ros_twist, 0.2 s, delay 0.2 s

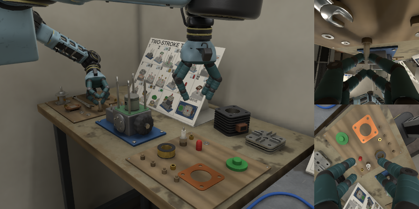R 451 -225 194, 0 1 -100, -83 56 1, 42, tips 19 -29 131, 19 29 131, -19 28 131, -19 -29 131. L 439 260 55, -29 -79 -54, 94 -34 0, 6, tips 19 11 130, 19 -12 131, -19 -5 130, -19 6 130. Base. Camera -68 -682 412, 61 71 -34, 76 -65 0

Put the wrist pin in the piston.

right_twist: {linear: {x: 0.000, y: 0.000, z: 0.000}, angular: {x: 0.00, y: 0.00, z: 0.00}}
right_gripper: {position: 0.042}
right_thumb: {thumb_x: 0.000, thumb_y: 0.000, thumb_z: 0.000}
right_index: {index_x: 0.000, index_y: 0.000, index_z: 0.000}
right_middle: {middle_x: 0.000, middle_y: 0.000, middle_z: 0.000}
right_ring: {ring_x: 0.000, ring_y: 0.000, ring_z: 0.000}
left_twist: {linear: {x: -0.003, y: -0.004, z: 0.049}, angular: {x: 0.00, y: 0.00, z: 0.00}}
left_gripper: {position: 0.000}
left_thumb: {thumb_x: 0.000, thumb_y: 0.000, thumb_z: 0.000}
left_index: {index_x: 0.000, index_y: 0.000, index_z: 0.000}
left_middle: {middle_x: 0.000, middle_y: 0.000, middle_z: 0.000}
left_ring: {ring_x: 0.000, ring_y: 0.000, ring_z: 0.000}
cmd_vel: {linear: {x: 0.000, y: 0.000}, angular: {z: 0.00}}
